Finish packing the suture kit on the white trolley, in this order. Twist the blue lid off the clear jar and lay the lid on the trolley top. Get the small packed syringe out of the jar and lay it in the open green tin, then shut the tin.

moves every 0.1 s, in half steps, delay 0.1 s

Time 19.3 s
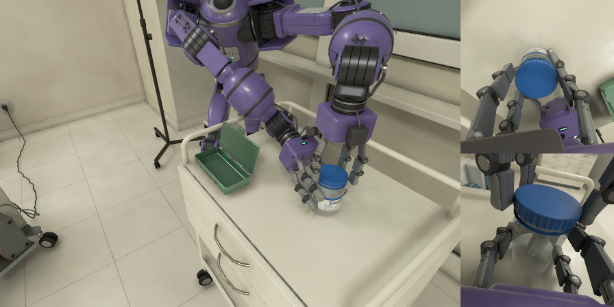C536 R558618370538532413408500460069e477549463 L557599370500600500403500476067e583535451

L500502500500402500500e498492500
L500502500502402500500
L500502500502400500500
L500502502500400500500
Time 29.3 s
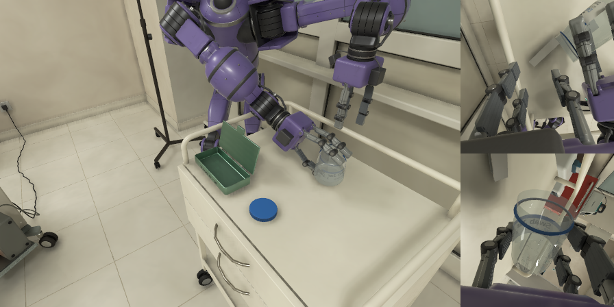C536 R562608386565541436536409479069e464533461 L578588414500600500421500438050e619525488

R477500503557538470500
R477500503551544473500
R478500501545548472500
R480502497539552470500
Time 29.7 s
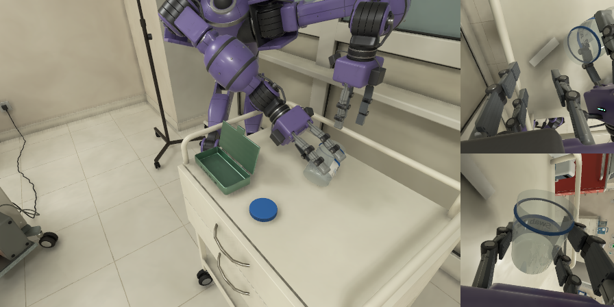C536 R558607387557553437502422437069e464526462 L578588414500600500421500438050e619525488

R481504491531556466500
R491506482524558459500
R496508473519558452500
R501510464512558445500
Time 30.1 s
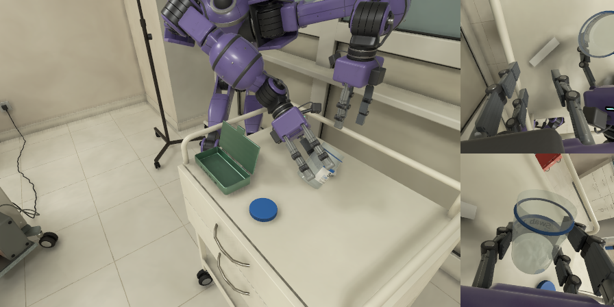C536 R555608384543554428453445431069e466527462 L578588414500600500421500438050e619525488

R506510460507556442500
R508510459500552443500
R508508459496546445500
R510510463494538448500
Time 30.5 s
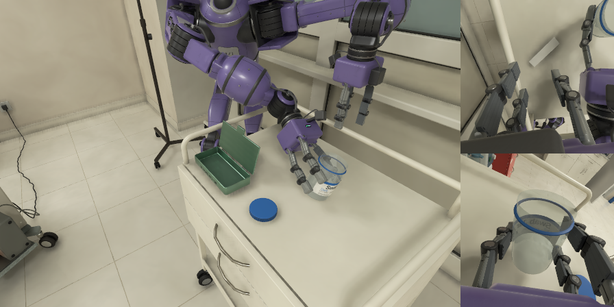C536 R556611375531543415413477457069e467546460 L578588414500600500421500438050e619525488

R509510469494532459500
R507516483496518475500
R505522497
R500522500
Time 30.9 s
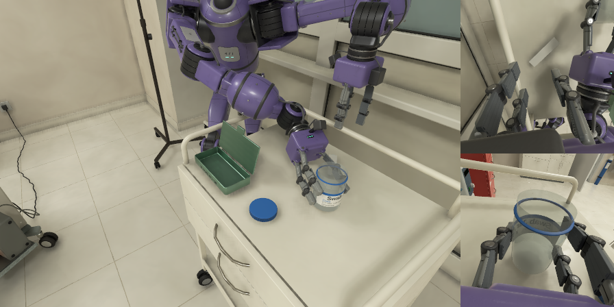C536 R557614370523533409403501475069e473561463 L578588414500600500421500438050e619525488

R500518500
R500512500
R502508500500500500539
hold
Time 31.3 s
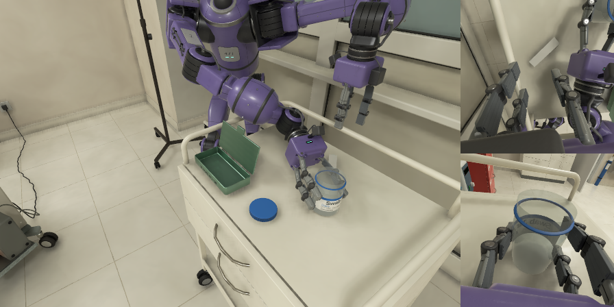C536 R557617370524533409403500475069e474565464 L578588414500600500421500438050e619525488

hold
R500502500
hold
hold
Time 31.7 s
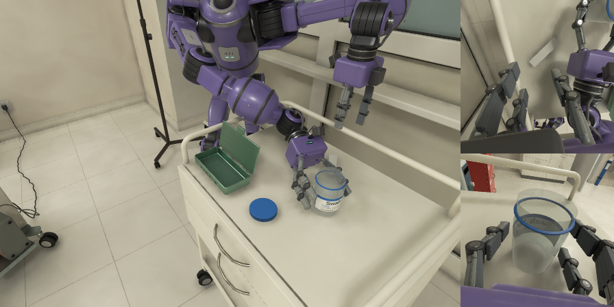C536 R557618370524533409403500475100e474565464 L578588414500600500421500438050e619525488

hold
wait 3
R499492506500500500508
R496484512
R495470521
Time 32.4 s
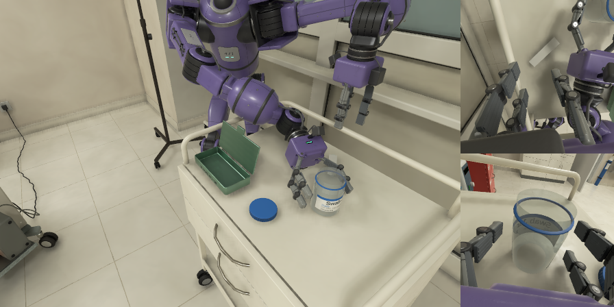C536 R557617370524533409403500475108e474565464 L578588414500600500421500438050e619525488

R491458531
R480444535502498502500e458444482
R469434534506498503500
R451428527512496504500
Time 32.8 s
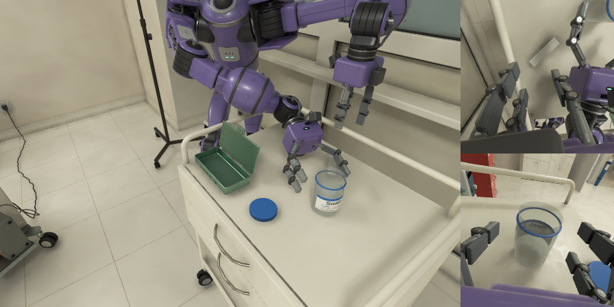C536 R555608377524533409403500474116e467557461 L578588414500600500421500438050e619525488

R436426521516492504500
R418428510519492505500 L497500495500506500500
R404434504519492507500 L493502491500514500500
R395446500516492504500 L490506486500522500500
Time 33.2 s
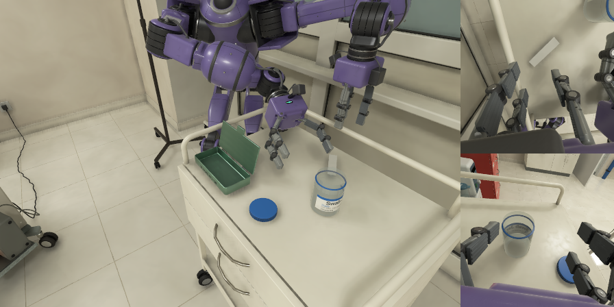C536 R541593381527543414405500470116e448540459 L578588414500600500420500439050e618525487

R387460501e391446524 L490510486500530500500
R377476500502498500500 L490514486500534500500
R373486499496500499500 L490520486500534500500
R369496498494502499500 L490532488500534500500
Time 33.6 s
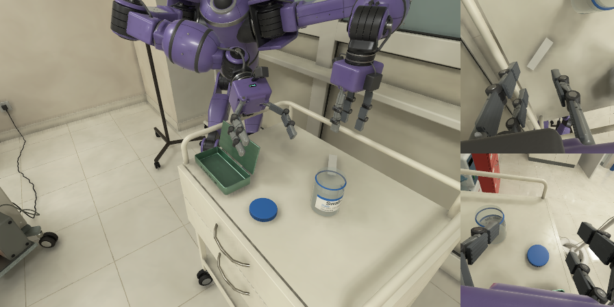C536 R517583382529549418406500466116e425528464 L576590411500600500410500457050e617526484

R369496496494502497500 L491540491498532500500
R371494497492502497500 L497546493498532500500
R373494499492504497500 L497546495500534500500e493500491
R373494499492504497500 L498550498500534500500e495504491
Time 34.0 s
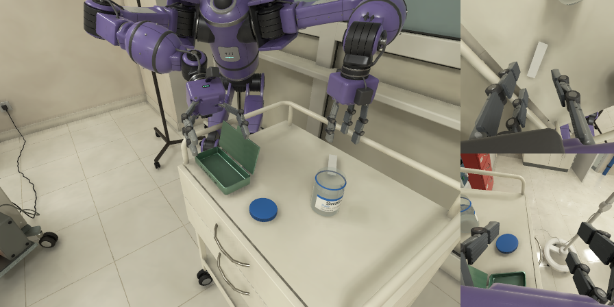C536 R489582382529544415405500467116e401530474 L574598409500600500402500481050e615528482

R371494499492502497500 L498548498500534500500e497506493
R371494499492502499500 L502546502500534500500e499512494
R377494500492502499500 L500538500498532500500e500508498
R391494500494502497500 L500534500500532500500
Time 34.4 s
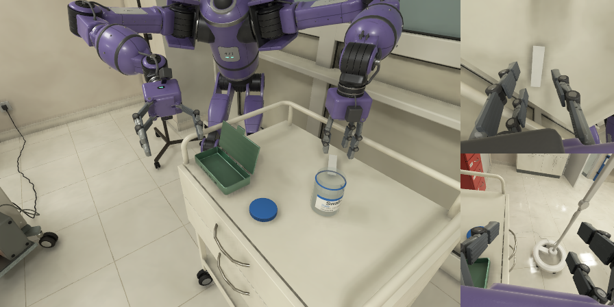C536 R461581382528538412405500469116e383532489 L574609408500600500400500507050e614529480

R407496498494502497500 L498526500500532500500
R436496498 L500520500500526500500
R460498500498502500500 L502514500500518500500
R482498499 L502508500
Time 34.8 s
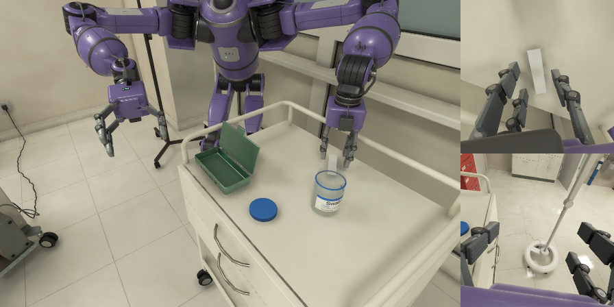C536 R441580382528534410405500470116e374533500 L574615408500600500405500530050e614530478

hold
L500500500
hold
R500500500
hold
